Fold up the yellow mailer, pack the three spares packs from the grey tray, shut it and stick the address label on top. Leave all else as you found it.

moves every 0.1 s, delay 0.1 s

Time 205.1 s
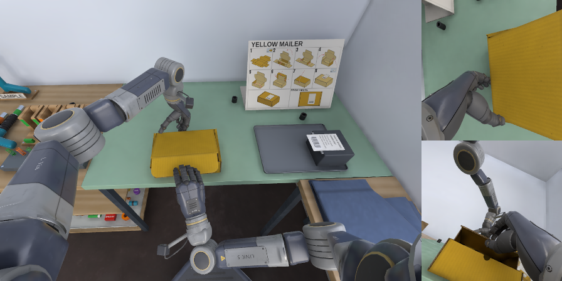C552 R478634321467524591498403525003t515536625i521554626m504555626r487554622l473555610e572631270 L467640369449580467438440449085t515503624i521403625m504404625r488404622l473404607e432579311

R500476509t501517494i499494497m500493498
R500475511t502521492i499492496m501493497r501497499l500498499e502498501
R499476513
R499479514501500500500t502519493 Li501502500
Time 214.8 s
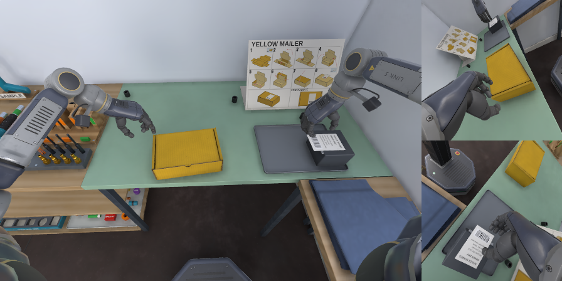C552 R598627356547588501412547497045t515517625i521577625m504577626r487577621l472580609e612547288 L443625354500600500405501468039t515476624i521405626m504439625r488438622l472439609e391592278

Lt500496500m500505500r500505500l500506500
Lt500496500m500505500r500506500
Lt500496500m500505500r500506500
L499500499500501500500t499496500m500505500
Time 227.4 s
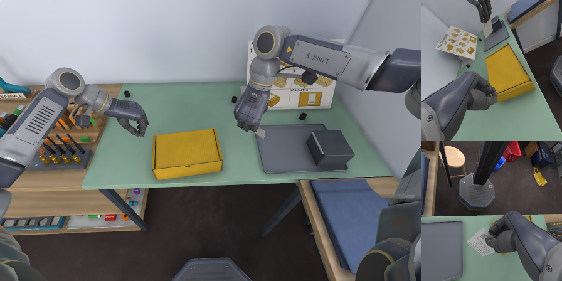C552 R534612349522592533451540422000t515541624i520554625m504551626r488553621l473549608e591546306 L443626354500600500405500469000t516456624i521446626m504450625r487449621l472447609e391592278

R444501491510481496500
R447504493513480497500
R451507496514480497500
R460511499516480498500
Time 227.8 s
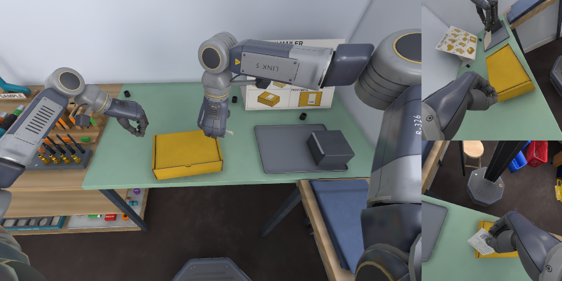C552 R509612347514584552478554419000t515541624i520554625m504551626r488553621l473549608e573545314 L443626354500600500405500469000t516456624i521446626m504450625r487449621l472447609e392592278

R467515501518480499500
R471518503520480500500
R475518504520482502500
R485511502513489502500
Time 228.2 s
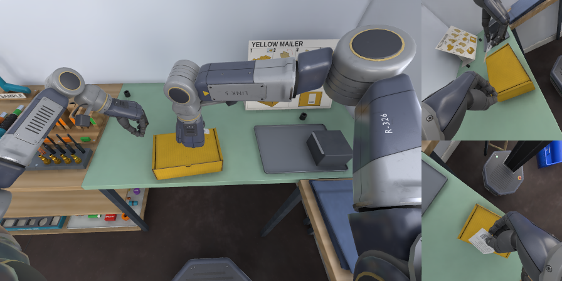C552 R492618349497566575503575434000t515541624i520554625m504551626r488553621l473549608e561545316 L443626354500600500405500469000t516456624i521446626m504450625r487449621l472447609e392592279

R496503499505496501500
hold
hold
hold
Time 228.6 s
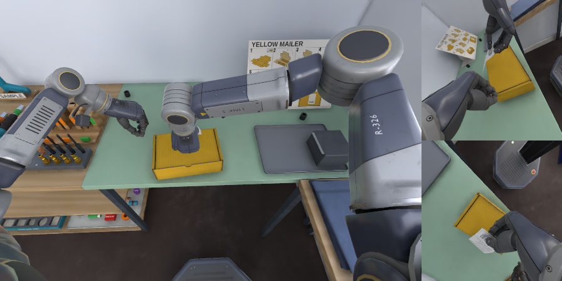C552 R487621350489557582508582444000t515541624i520554625m504551626r488553621l473549608e559545316 L443626354500600500405500469000t516456624i521446626m504450625r487449621l472447609e392592279

hold
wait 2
R502500499
hold
hold
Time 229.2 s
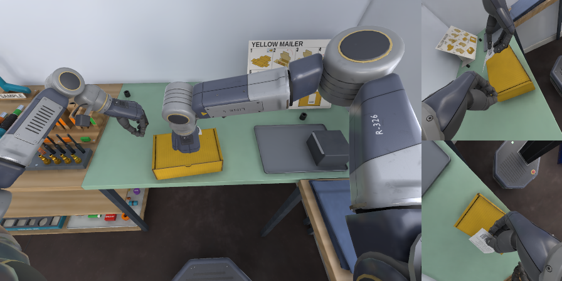C552 R487621350489557581508582444000t515541624i520554625m504551626r488553621l473549608e559545316 L443626354500600500405500469000t516456624i521446626m504450625r487449621l472447609e392592279

R501499499
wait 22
Ri501495499l498501501
hold
hold
Rt500508497m501496498l501499500
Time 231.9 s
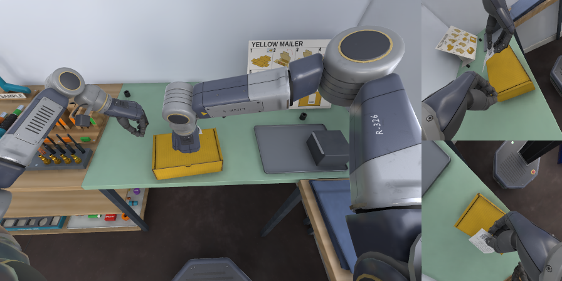C552 R487621350489557581508582444000t515541624i521554625m504551626r488553621l471549609e559545316 L443626354500600500405500469000t516456624i521446626m504450625r487449621l472447609e392592278

hold
hold
hold
Rl502499500
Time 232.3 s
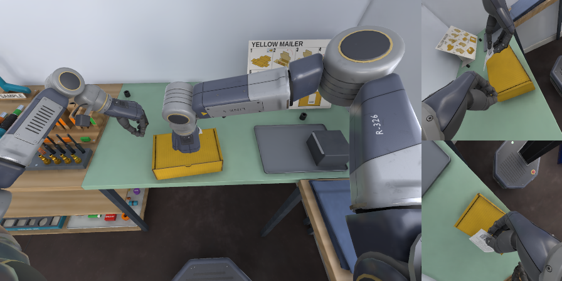C552 R487621350489557581508582444000t515541624i522554625m504551626r488553621l471548609e559545316 L443626354500600500405500469000t516456624i521446626m504450625r487449621l472447609e392592278

hold
hold
hold
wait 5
Ri499495498l502500499
